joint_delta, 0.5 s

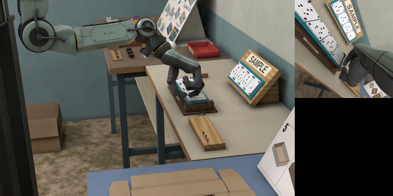R joints -26 -10 101 -32 -60 12, 497 83 54, 10 -42 -90, 97 24 -1, 0, tips 22 44 129, 24 69 131, 8 53 89, -13 49 79. Torso joints 794. Base. Camera 528 -1388 619, -10 93 -36, 99 9 -4

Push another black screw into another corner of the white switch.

R720494501640601260500t500501500i500500500m500500500r500500500 B500500500
